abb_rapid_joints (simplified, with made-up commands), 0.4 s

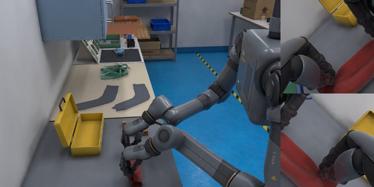R joints 12 25 -48 106 -3 -57 41, 532 -21 807, 17 6 -98, 92 35 18, 0, tips 16 38 125, 24 50 125, 6 50 125, -13 48 121. L joints -3 22 -39 113 -18 -62 49, 507 108 808, 18 -1 -98, -98 1 -18, 0, tips 15 -39 125, 24 -51 125, 6 -51 125, -13 -47 121. Torso joints 666. Base. Camera 351 889 1495, 13 -89 -43, -99 -14 -1
T_ROB_R: MoveAbsJ [12.5,24.8,-48.2,106.4,-3.4,-56.5,40.7], v10, fine, tool0;
T_ROB_R: g_MoveTo 0.0;
T_ROB_R: Set_thumb [15.8,38.4,124.5];
T_ROB_R: Set_index [23.7,49.9,124.7];
T_ROB_R: Set_middle [5.6,49.9,125.1];
T_ROB_R: Set_ring [-12.6,47.6,120.5];
T_ROB_L: MoveAbsJ [-2.5,21.6,-38.7,113.0,-18.2,-62.1,48.7], v10, fine, tool0;
T_ROB_L: g_MoveTo 0.0;
T_ROB_L: Set_thumb [15.4,-38.9,124.7];
T_ROB_L: Set_index [23.8,-50.6,125.0];
T_ROB_L: Set_middle [5.6,-50.7,125.0];
T_ROB_L: Set_ring [-12.6,-47.2,120.8];
Set_torso [666.2];
Set_base [0.0,0.0,0.0];

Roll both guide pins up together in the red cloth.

T_ROB_R: MoveAbsJ [12.7,24.2,-48.2,104.1,-4.3,-54.2,41.1], v30, fine, tool0;
T_ROB_R: Set_thumb [20.9,69.2,110.9];
T_ROB_R: Set_index [22.8,33.4,116.9];
T_ROB_R: Set_middle [5.6,40.2,120.1];
T_ROB_R: Set_ring [-12.6,47.9,120.5];
T_ROB_L: MoveAbsJ [-2.1,21.7,-38.8,110.9,-19.2,-59.9,49.8], v30, fine, tool0;
T_ROB_L: Set_thumb [20.7,-70.2,111.0];
T_ROB_L: Set_index [22.8,-33.2,117.2];
T_ROB_L: Set_middle [5.6,-41.2,120.2];
T_ROB_L: Set_ring [-13.0,-47.1,120.9];
